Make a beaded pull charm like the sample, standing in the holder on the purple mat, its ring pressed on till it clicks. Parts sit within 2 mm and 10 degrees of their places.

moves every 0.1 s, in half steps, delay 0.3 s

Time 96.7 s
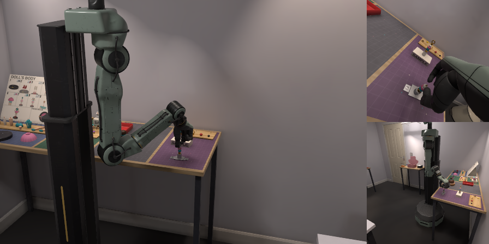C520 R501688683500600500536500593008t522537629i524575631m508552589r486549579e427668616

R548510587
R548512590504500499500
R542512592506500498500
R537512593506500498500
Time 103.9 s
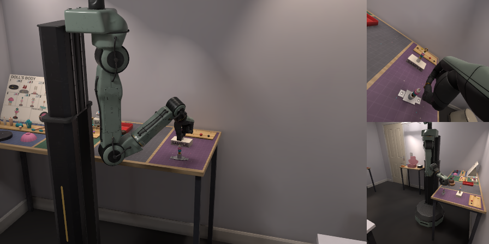C520 R502679683502600510536490593000t522546628i525564631m508554576r486551568e427668617

R500510500
R500508500
R500506500
hold
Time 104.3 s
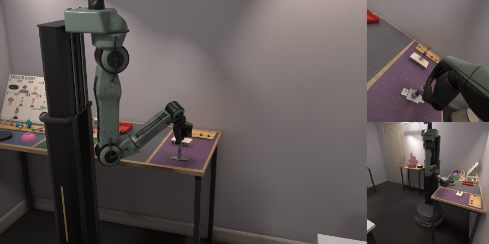C520 R501684683502600509536491593000t522546628i525564631m508554576r486551568e424667615

hold
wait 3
R499506498t502511495i503489493
R499514498t502515492i503485489
R499518498500498500500t503515492i504484489
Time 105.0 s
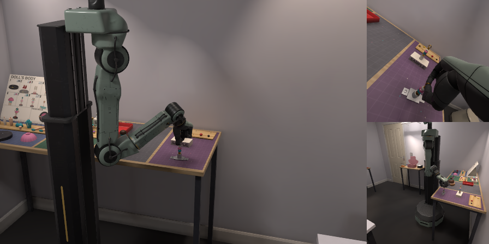C520 R501685683502600509536491593000t522546628i525564631m508554576r486551568e423667615

R497524500
R497528500i503484490
R499532498t502516492i503484491
R499532498
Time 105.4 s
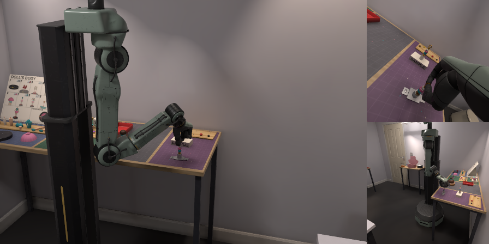C520 R501686683502599510536489593000t523546628i525564630m508554576r486551568e423667615

hold
hold
R499520498t501513495i502486494m500500499
R499510498t501511496i502488495
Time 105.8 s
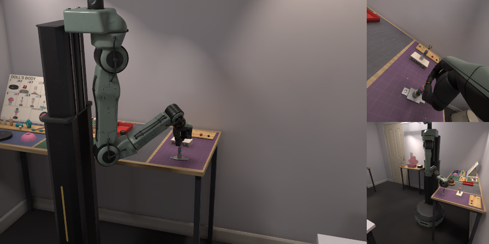C520 R501686684503599511535489593000t523546627i526565629m508554576r486551568e422667615

R500502500t501509497i502490496
R500494500t500508497i500491496
R500492500t499507497
R500492500i498493496
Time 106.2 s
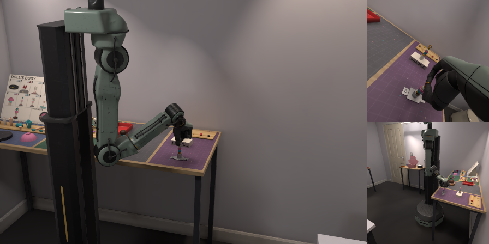C520 R501686683502599510536490593000t524547628i529564630m508554575r486551568e423667615

Rt502507497i500493496
R501498502t502506497
Ri501494497
R500500500
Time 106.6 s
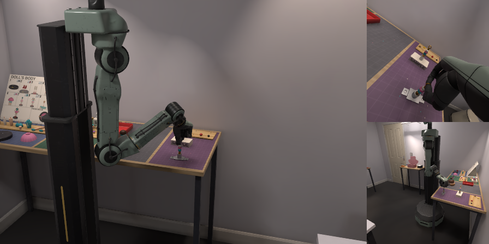C520 R501685683502600510536490593000t521546628i525563631m508554575r486551568e424667615

hold
hold
R500502500
R500506500t502505498i501496498
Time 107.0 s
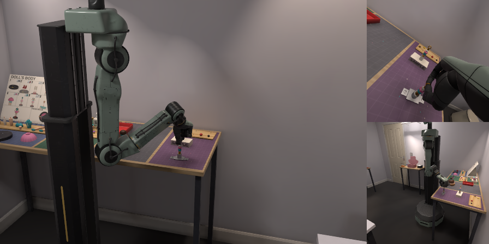C520 R501685684502600510536490593000t522546628i525563631m508554575r486551568e424667615

R500508500t500502499i500499499
R500506500t500499500i500501500
R500504500
Rt500498500i500501500
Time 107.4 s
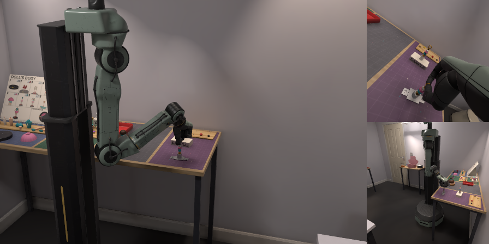C520 R501685684502600510536490593000t522546628i525563631m508554575r486551568e424667615

Ri500501500
Rt500495501i499503500
Rt500491502i499508500m500499504r500499503
Rt501487502i499510500m500499507r500498507
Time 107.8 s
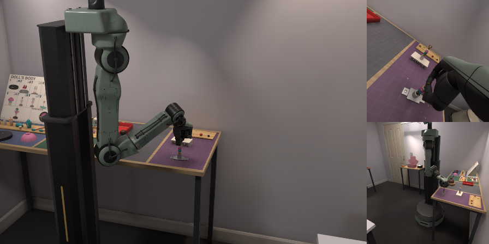C520 R501686684502600510536490593000t521546628i525565631m508554575r486551568e423667615

Rt501491501i499507500m500500507r500497508
R500496500t501498500m500500507r500498508
R500480500t500503499m499500507
R500462500m499499506r500500503
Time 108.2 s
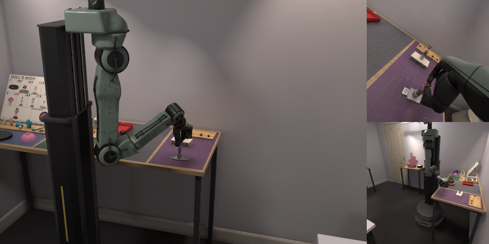C520 R501686684502600510536490593005t522538629i524572631m508553579r486550571e423667615

R507448502498500501500
R515440506496500501500t500501500m500500502r500500501
R527434515491500502500
R539430520488500501500
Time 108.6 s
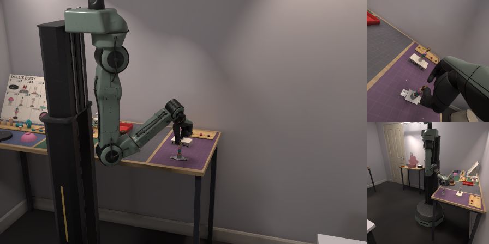C520 R501680684502600510536490593008t522537629i524575631m508552588r486548579e425667616

R538442519490500503500
R528460513491500502500
R516476508
R507486505498500501500
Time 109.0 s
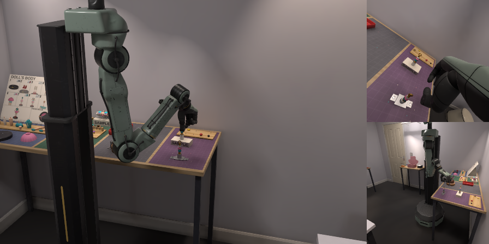C520 R508666687501600503536496593007t522537629i524575631m508552589r486548579e441667624

R503494500
hold
R500500500
hold
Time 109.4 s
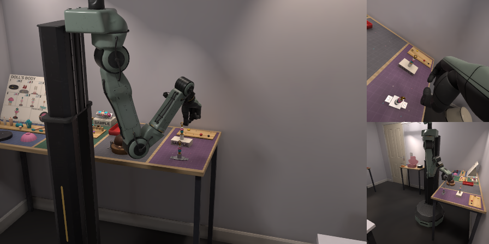C520 R511661688500600500536500593007t522537629i524575631m508552589r486548579e452665630

hold
hold
hold
hold
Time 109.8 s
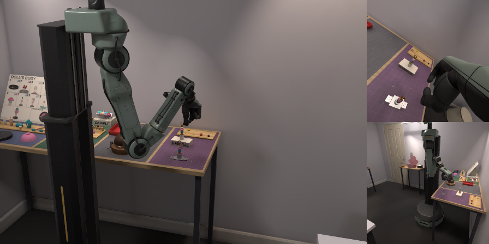C520 R511661688500600500536500593007t522537629i524575631m508552589r486548579e452665630

hold
hold
hold
hold
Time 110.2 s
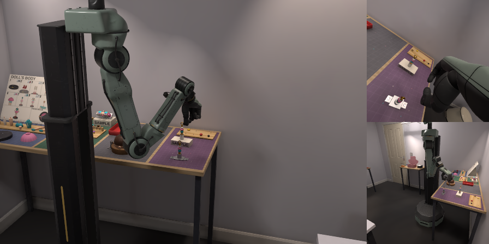C520 R511661688500600500536500593007t522537629i524575631m508552589r486548579e452665630

done
